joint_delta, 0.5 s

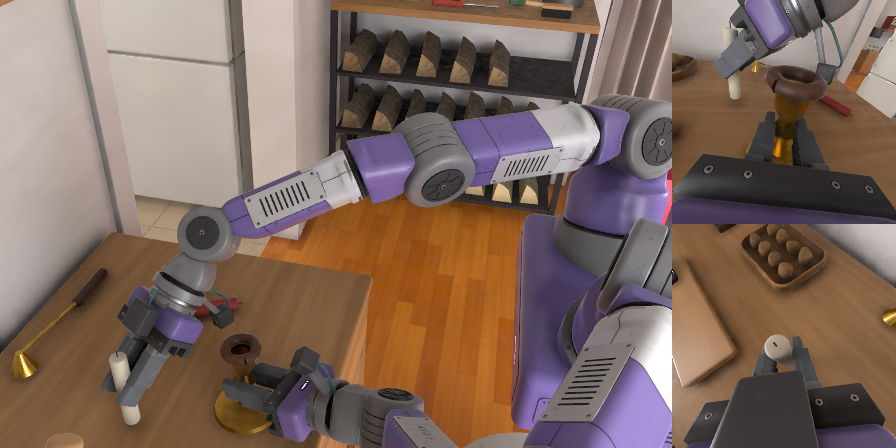R joints -36 93 -33 31 62 38 -64, 632 283 74, 34 63 -70, 88 -47 0, 24. L joints -109 -71 -138 128 139 49 -58, 502 212 50, 95 -25 -21, -26 -97 0, 26. Torso joints 271. Camera 245 767 726, 19 -80 -57, -97 -24 2

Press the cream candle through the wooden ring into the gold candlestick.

R412314514763533463452476 L500500500500500501499474
